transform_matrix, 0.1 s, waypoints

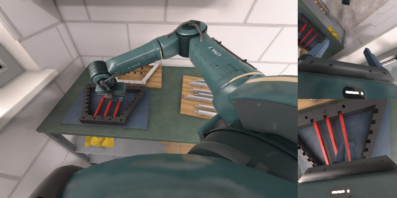R 497 -144 59, 27 -22 -94, -63 -78 0, 16. L 399 213 311, 0 0 -100, 0 100 0, 110. Base. Head -35 47. Camera 95 -46 468, 56 -39 -73, -57 -82 0
right matrix: 0.730 -0.628 0.269 0.497 -0.588 -0.778 -0.220 -0.144 0.347 0.003 -0.938 0.059; gripper: 0.016
left matrix: -1.000 0.000 0.000 0.399 0.000 1.000 -0.001 0.213 0.000 -0.001 -1.000 0.311; gripper: 0.110
base: 0.000 0.000 0.000
head: -0.612 0.820

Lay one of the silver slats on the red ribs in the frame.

right matrix: 0.731 -0.627 0.270 0.486 -0.589 -0.779 -0.215 -0.160 0.345 -0.002 -0.939 0.080
left matrix: -1.000 0.000 0.000 0.398 0.000 1.000 -0.001 0.213 0.000 -0.001 -1.000 0.311
head: -0.603 0.820
